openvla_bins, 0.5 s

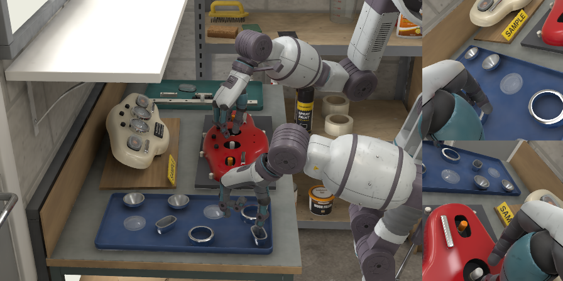R 57 -30 1798, 4 87 50, -74 36 -57, 5, tips 21 39 153, 24 77 155, 9 52 90. L 75 178 1467, 1 88 48, 88 22 -43, 41, tips 22 -16 153, 21 -100 155, 8 -54 93. Base. Camera 925, -1 -88 -48

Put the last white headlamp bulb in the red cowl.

116 100 168 128 145 139 24 128 125 128 127 132 128 128 129 129 128 128 128 128 128 128 89 128 128 128 128 128 128 128 128 128 128 128 128
